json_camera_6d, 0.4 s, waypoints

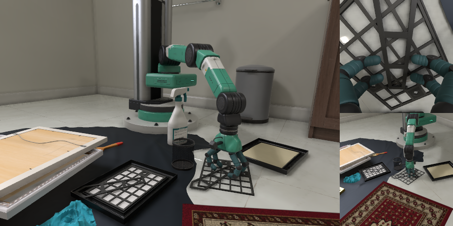R 195 212 748, -2 98 22, -67 -18 73, 48, tips 18 -32 130, 18 32 130, -18 32 130, -18 -31 130. Camera 367, 2 -98 -22
{"arm": {"position": [0.195, 0.212, 0.748], "rotation": [-0.746, 0.130, -0.653, -0.665, -0.178, 0.725], "gripper": 0.048, "thumb": [0.018, -0.032, 0.130], "index": [0.018, 0.032, 0.130], "middle": [-0.018, 0.032, 0.130], "ring": [-0.018, -0.031, 0.130]}}

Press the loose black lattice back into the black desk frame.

{"arm": {"position": [0.195, 0.212, 0.748], "rotation": [-0.746, 0.130, -0.653, -0.666, -0.176, 0.725], "gripper": 0.027, "thumb": [0.018, -0.021, 0.130], "index": [0.018, 0.020, 0.130], "middle": [-0.018, 0.020, 0.131], "ring": [-0.018, -0.020, 0.130]}}
